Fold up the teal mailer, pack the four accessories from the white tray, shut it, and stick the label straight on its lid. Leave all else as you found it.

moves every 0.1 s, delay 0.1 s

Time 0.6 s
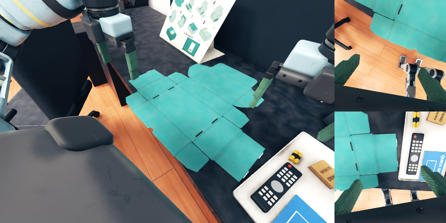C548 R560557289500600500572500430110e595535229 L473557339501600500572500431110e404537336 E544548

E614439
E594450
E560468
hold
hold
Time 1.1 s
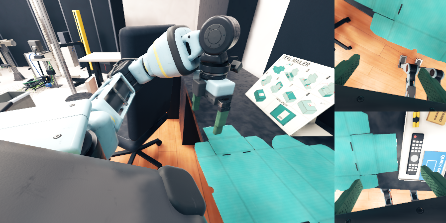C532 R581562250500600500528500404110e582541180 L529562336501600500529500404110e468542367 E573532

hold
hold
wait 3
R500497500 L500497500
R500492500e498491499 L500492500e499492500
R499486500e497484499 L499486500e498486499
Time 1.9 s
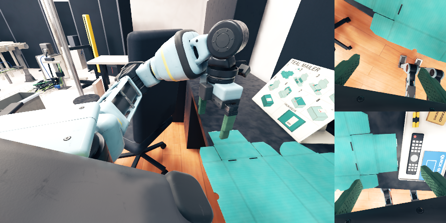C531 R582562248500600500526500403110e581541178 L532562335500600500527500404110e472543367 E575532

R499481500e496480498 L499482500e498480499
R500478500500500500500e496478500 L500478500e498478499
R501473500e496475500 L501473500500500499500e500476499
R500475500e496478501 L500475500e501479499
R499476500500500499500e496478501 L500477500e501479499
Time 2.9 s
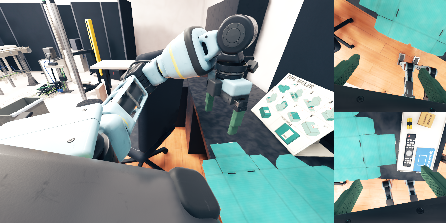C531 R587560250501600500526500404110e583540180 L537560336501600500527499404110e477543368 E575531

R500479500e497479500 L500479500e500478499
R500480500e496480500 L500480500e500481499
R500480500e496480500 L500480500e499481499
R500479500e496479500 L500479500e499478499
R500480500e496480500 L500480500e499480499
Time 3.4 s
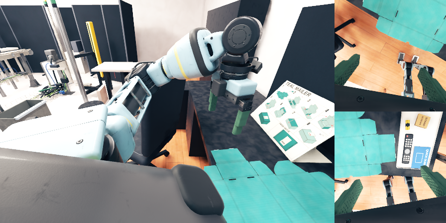C531 R591560251501600500526500404110e585541181 L541561337501600500527499404110e480544368 E575531

R500483500e496484500 L500483499e499484499
R500482500e495483500 L500482499e499483499
R500481500e494480500 L500481500e498480498
R500483500e494480499 L500483500e497479498
R500487500e494484499 L500487500e497482498
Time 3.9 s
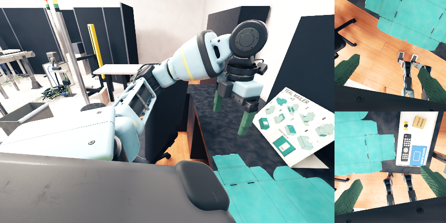C531 R595562252501600501526500404110e587542183 L545562338501600500527499404110e484545368 E575531

R500494500e495490499 L500493500e497487498
R501499500500500501500 L501498500500500501500
R501502500 L501501501
hold
hold
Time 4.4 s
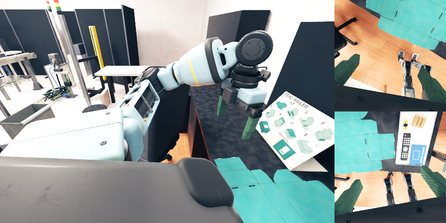C531 R599567253499600500526500403110e588544183 L549567340500600500527500404110e487546369 E575531

hold
E499500
E490501
E471503
E445506
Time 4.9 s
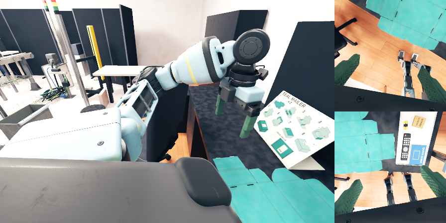C532 R598566255500600500528500404110e589544185 L546566341500600500529500404110e484546368 E573532

E417508
E391511
R500500500 E368513
E350514
E338516
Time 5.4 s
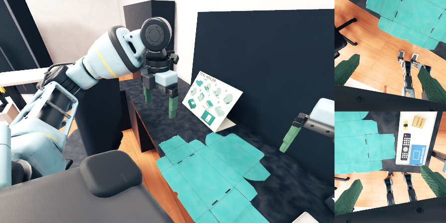C535 R571565302500600500573500431110e598543237 L483565349500600500574500432110e415545341 E543535

E331516
E330517
E335516
E346515
E362513
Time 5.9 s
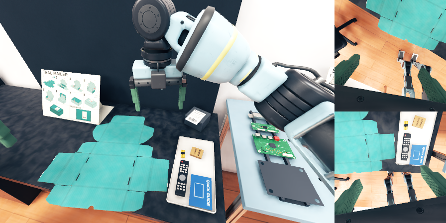C540 R485563330500600500599500516110e553541312 L394563289500600500599500517110e359543231 E491540

E383511
E409509
E437506
hold
hold
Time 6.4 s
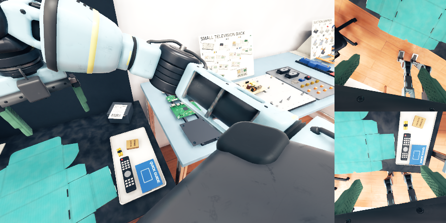C543 R434562308500600500576500565110e501540329 L378562225500600500575500566110e379542157 E459543

hold
hold
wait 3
E503501
E520504
E549508
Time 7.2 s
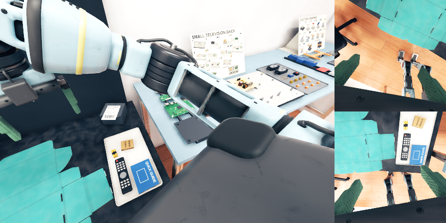C543 R432562306500600500574500567110e499540329 L378562222500600500573500568110e380541154 E458543

E583513
E614517
E634521
E643522
E639522
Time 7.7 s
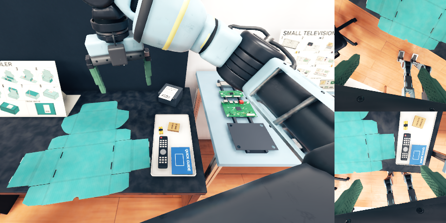C548 R480560331500600500598500521110e549538317 L391560285500600500598500522110e359540225 E488548

E623519
E595515
E560509
hold
hold
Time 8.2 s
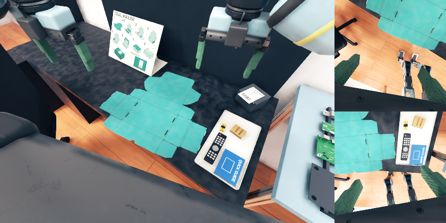C553 R536558327500600500594500466110e587536278 L437558336500600500594500467110e377538302 E520553

hold
hold
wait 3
R500494499e499494498 L500494499501500500500e500495499
R500485499501500499500e497486496 L500486499e500488497
R500481499e495481494 L500483499501500499500e500483496
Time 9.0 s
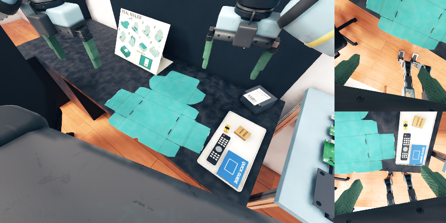C553 R538558326500600500593500464110e588536277 L439558337500600501594500465110e379538305 E521553

R500489500e495488495 L500489500e501487497
R500499502499500501500e497497497 L500498501499500500500e501494499
R501506502 L500504502
hold
L500499500500500500500
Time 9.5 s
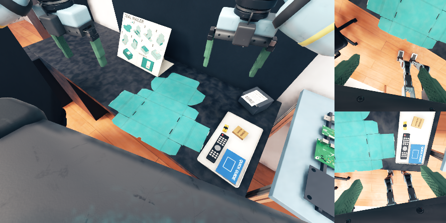C553 R540561331499600500593500464110e588538279 L441560342501600500594499465110e381540308 E521553

hold
hold
L502500502
L505501507502500499500
L510502513504501498500
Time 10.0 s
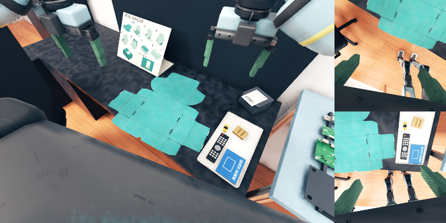C553 R540560331500600500593500464110e588538279 L441560342501600500594499465110e381540308 E521553

L516504520506501497500e511508510
L522506529509501495500e515512513
R500500500 L527509535510501494500e517515514
L530510540512501493500e521518515
L533512543513501492500e523523515
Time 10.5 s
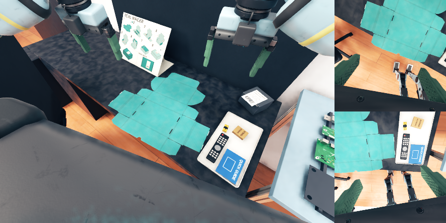C553 R540560331500600500593500464110e588538279 L451563355508599513593498463110e388544314 E521553

L534515546514500492500e526527514
L534520547514499492500e528532512
L532522547514499492500e528536509
L528528546513498492500e529540505
L523533543512496493500e529543500
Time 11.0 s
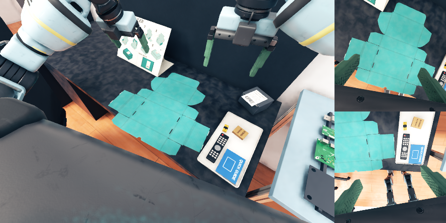C553 R540560331500600500593500464110e588538279 L468572380521591536592494462110e402560321 E521553

L517536539511495495500e528543495
L511544534510494497500e526544491
L506547528509494498500e524542487
L501549522507494500500e522539484
L496549515505494501500e519535483
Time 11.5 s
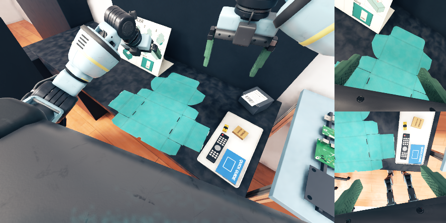C553 R540560331500600500593500464110e588538279 L476594400524581554595493469110e418583318 E521553

L494548510503495502500e517531483
L493542505503496503500e514526484
L493535502502496503500e511520485
L494527500501497503500e508514489
L497517500e505509493
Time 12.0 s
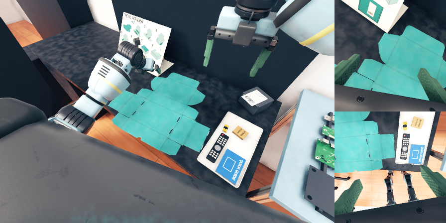C553 R540560331500600500593500464110e588538279 L473619405516579559597498477110e426598309 E521553

L498509499
hold
hold
hold
R504513503502501499460e507499497 L500500500500500500460
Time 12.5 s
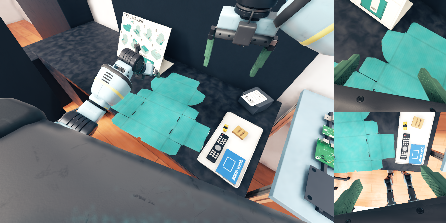C553 R540560331500600500593500464110e588537279 L472623405514579560598500478110e427601307 E521553

R510527506504502497460e515498493 L500500500500500500460
R516541509507503496460e522497489 L501501500500500500460
R520552511509504496460e523507489 L501500500500500500460
R522556512510505495460e520520490 L500500500500500500460
R522557513511505495460e516526492 L500500501500500500460
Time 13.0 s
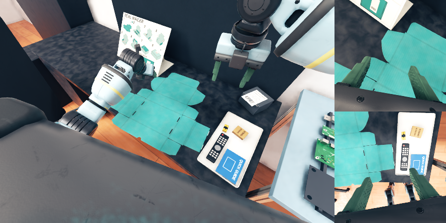C553 R546577335506599510591499459063e596538275 L473623405514579560598500478070e428601307 E521553

R521556513511505495460e513531492 L500499501500500500460
R521557512510505495466e509534492 L500500500500500500460
R521556512510504495500 L500499500500500500460
R521554511510504494500 L500500500500499500470
R517545509509504495500
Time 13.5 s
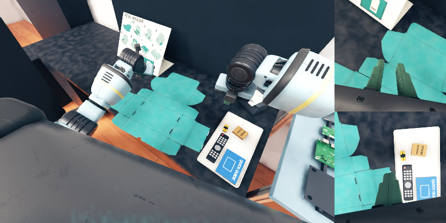C553 R558608342517595528587499450000e602555271 L472623405514579560598500478016e427600308 E521553

R512531507507503497500
R507515504
R502505501
hold
hold
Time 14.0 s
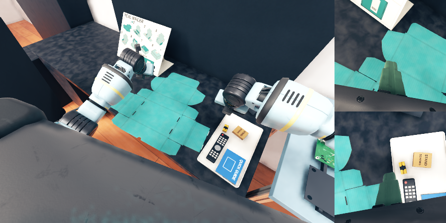C553 R564623345523591536585500447000e603563269 L472623405513579560598500479000e428601307 E521553

hold
B498505502
B494513506
B490521510
B487526513
B486528514
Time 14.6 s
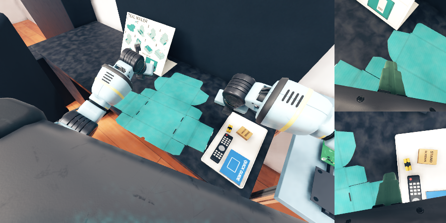C553 R563623345522591536585500447000e602563268 L472623405513579560598500479000e427601307 E521553

B488526513
B490520510
B494512506
hold
hold
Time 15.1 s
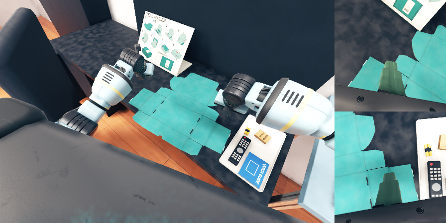C553 R564623345523591536585500447000e604563268 L473623405514579560598499479000e429601307 E521553

hold
L500500500
hold
hold
hold
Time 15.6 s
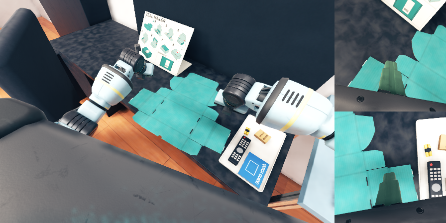C553 R564623345523591536585500447000e603563269 L473623405513579560598500479000e428601307 E521553

R502510504 L502510503
R504521508 L503521507
R507533511 L505533512
R508540515 L506540515
R509545516e482519504 L507545515
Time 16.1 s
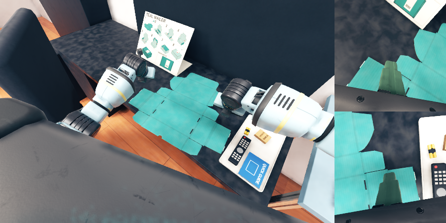C553 R565631348523591535584500446000e600567269 L474632408513579560598500479000e431601308 E521553

R509545515e479518504 L506545514
R507543512e478520503 L506543511
R505541509e477520502 L505541509
R504531506 L503531506
R502515503 L502515503
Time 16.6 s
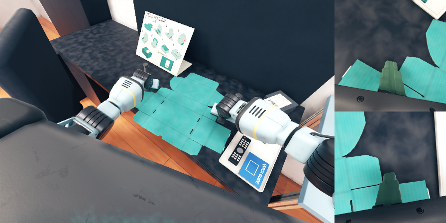C553 R569656355523591535584500446000e588578271 L477656415513579560598500479000e443597311 E521553

R500508500 L500508500
R499507500 L499507499
R496505499 L501505496
R491505498 L502505491
R490506497 L502505490
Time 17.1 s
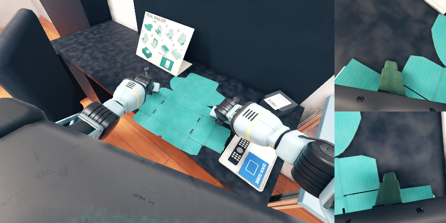C553 R570660357523590536584500446000e585581272 L477661416513578561598500479000e446596312 E521553

R490506497
hold
hold
R486506489499500502500 L497506493498501500500
R479506480499502502500 L493506488498503500500
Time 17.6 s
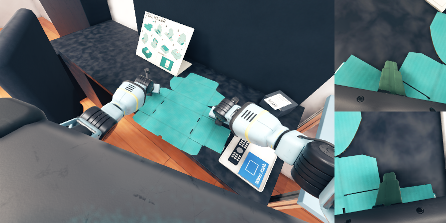C553 R569660356525590536584499446000e585581271 L477661414513578561598500479000e444599310 E521553

R472506468498504503500 L488506481498505501500
R467506459497505503500e510506492 L483506477498506501500
R467506456497506503500e507506494 L482506476497506501500
R468506457497506502500 L483506477498506500500
R474506465497505502500 L486506480498505500500
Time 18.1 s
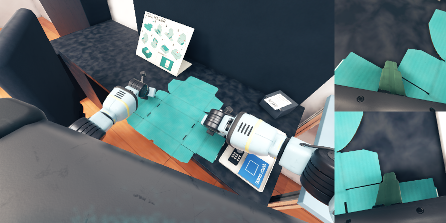C553 R557660341527589536579500439000e590583268 L473660406519578560595500470000e432606303 E521553

R479506472497503502500 L488506484497503501500
R486506482496502502500
L496506495
hold
hold
